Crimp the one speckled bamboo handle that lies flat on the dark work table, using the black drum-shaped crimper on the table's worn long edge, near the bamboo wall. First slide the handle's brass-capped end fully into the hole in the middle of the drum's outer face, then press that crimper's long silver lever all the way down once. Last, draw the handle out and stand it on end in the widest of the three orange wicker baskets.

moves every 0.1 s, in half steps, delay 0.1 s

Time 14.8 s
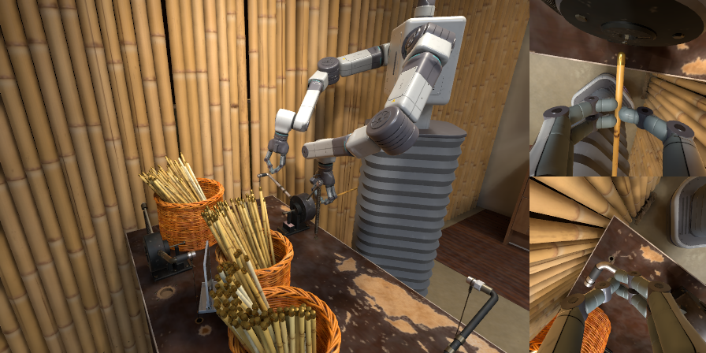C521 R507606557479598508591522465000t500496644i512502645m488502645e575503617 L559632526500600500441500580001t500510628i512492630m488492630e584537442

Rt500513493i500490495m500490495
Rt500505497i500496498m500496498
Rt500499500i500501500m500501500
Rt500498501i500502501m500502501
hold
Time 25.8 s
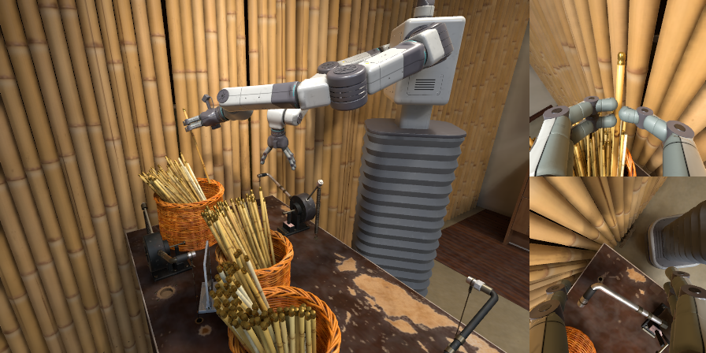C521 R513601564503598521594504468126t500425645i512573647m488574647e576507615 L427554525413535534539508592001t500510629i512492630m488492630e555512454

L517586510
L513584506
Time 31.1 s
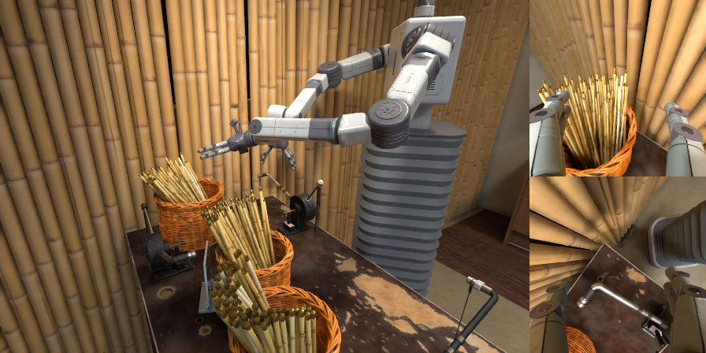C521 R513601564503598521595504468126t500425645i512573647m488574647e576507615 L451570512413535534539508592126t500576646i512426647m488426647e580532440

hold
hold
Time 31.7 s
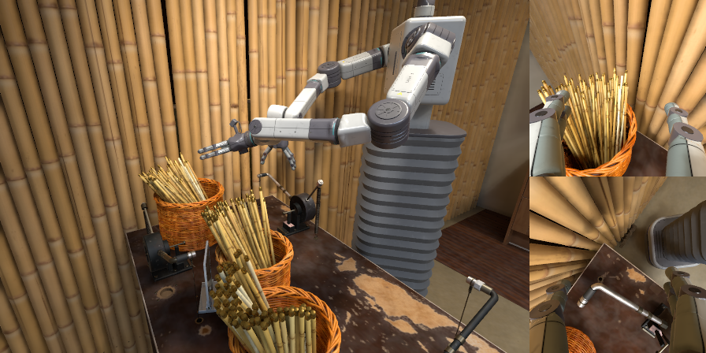C521 R513601564503598521594504468126t500425645i512573647m488574647e576507615 L451570512413535534539508592126t500576646i512426647m488426647e580532440

hold
hold
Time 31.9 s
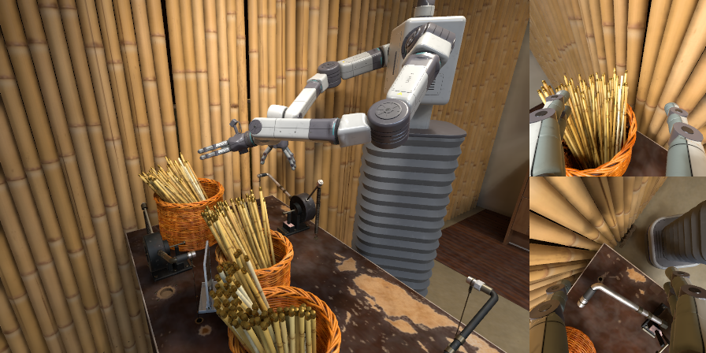C521 R513601564503598521594504468126t500425645i512573647m488574647e576507615 L451570512413535534539508592126t500576646i512426647m488426647e580532440

done
